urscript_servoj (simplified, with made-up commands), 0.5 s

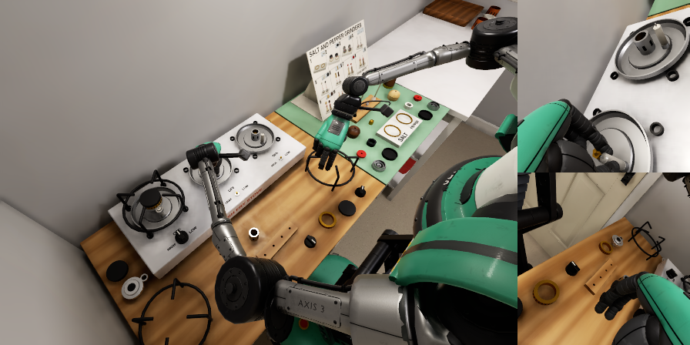R joints 81 57 -103 111 113 -52 -66, 344 -115 185, 0 -1 -100, -26 97 -1, 40, tips 15 19 125, 24 74 126, 7 75 126, -10 41 66, -21 39 59. L joints 47 26 -51 65 58 -50 -18, 602 124 121, 4 0 -100, -77 64 -3, 1, tips 17 -34 124, 16 -55 125, 6 -46 62, -11 -43 56, -22 -42 51. Torso joints 414. Base. Camera 157 390 790, 40 -43 -81, -71 -71 2
right: servoj([1.4181, 1.0016, -1.7993, 1.9307, 1.9671, -0.9132, -1.1503])
right: rq_move(149)
right: set_thumb([0.015, 0.019, 0.125])
right: set_index([0.024, 0.074, 0.126])
right: set_middle([0.007, 0.075, 0.126])
right: set_ring([-0.010, 0.041, 0.066])
right: set_little([-0.021, 0.039, 0.059])
left: servoj([0.8277, 0.4488, -0.8836, 1.1289, 1.0197, -0.8642, -0.3069])
left: rq_move(253)
left: set_thumb([0.017, -0.034, 0.124])
left: set_index([0.016, -0.055, 0.125])
left: set_middle([0.006, -0.046, 0.062])
left: set_ring([-0.011, -0.043, 0.056])
left: set_little([-0.022, -0.042, 0.051])
set_torso([0.414])
set_base([0.000, 0.000, 0.0000])

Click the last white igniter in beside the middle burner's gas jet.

right: servoj([1.4196, 1.0035, -1.7994, 1.9347, 1.9656, -0.9131, -1.1477])
right: set_thumb([0.015, 0.019, 0.124])
left: servoj([0.8300, 0.4654, -0.8804, 1.1669, 1.0114, -0.8935, -0.2826])
left: rq_move(254)
left: set_thumb([0.019, -0.066, 0.110])
left: set_index([0.022, -0.025, 0.109])
left: set_middle([0.006, -0.046, 0.063])
left: set_little([-0.021, -0.041, 0.051])
set_base([0.000, 0.000, -0.0001])
